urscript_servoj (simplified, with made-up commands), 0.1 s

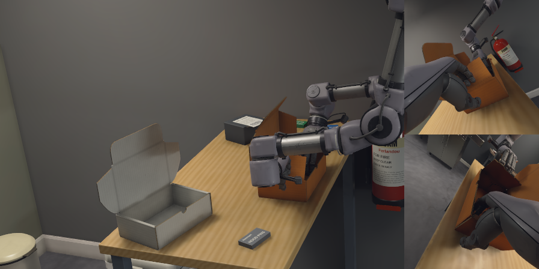R joints 3 -5 78 34 -78 -90, 385 -117 865, 2 4 -100, 12 99 4, 61, tips 15 8 124, 24 85 125, 5 84 125, -14 84 122, -36 85 109. L joints 5 9 75 80 -80 -97, 410 118 932, 10 -54 -84, -13 83 -55, 38, tips 15 -20 124, 23 -74 125, 5 -73 125, -13 -74 122, -34 -75 109. Torso joints 690. Base. Camera -124 1624 1665, 44 -83 -34, -90 -43 -11
right: servoj([0.0506, -0.0959, 1.3692, 0.5998, -1.3598, -1.5663])
right: rq_move(92)
right: set_thumb([0.015, 0.008, 0.124])
right: set_index([0.024, 0.085, 0.125])
right: set_middle([0.005, 0.084, 0.125])
right: set_ring([-0.014, 0.084, 0.122])
right: set_little([-0.036, 0.085, 0.109])
left: servoj([0.0955, 0.1545, 1.3095, 1.4001, -1.4017, -1.6967])
left: rq_move(155)
left: set_thumb([0.015, -0.020, 0.124])
left: set_index([0.023, -0.074, 0.125])
left: set_middle([0.005, -0.073, 0.125])
left: set_ring([-0.013, -0.074, 0.122])
left: set_little([-0.034, -0.075, 0.109])
set_torso([0.690])
set_base([0.000, 0.000, 0.0000])

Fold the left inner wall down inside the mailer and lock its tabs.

right: servoj([0.0548, -0.1028, 1.3249, 0.5719, -1.3336, -1.5723])
right: rq_move(76)
right: set_thumb([0.015, 0.006, 0.124])
right: set_index([0.024, 0.082, 0.125])
right: set_middle([0.005, 0.095, 0.128])
left: servoj([0.1169, 0.1396, 1.2727, 1.3903, -1.4259, -1.6861])
left: rq_move(170)
left: set_thumb([0.016, -0.026, 0.123])
left: set_index([0.023, -0.070, 0.125])
left: set_middle([0.005, -0.070, 0.125])
left: set_ring([-0.013, -0.072, 0.122])
left: set_little([-0.033, -0.072, 0.109])
set_torso([0.688])
set_base([0.000, 0.000, 0.0001])
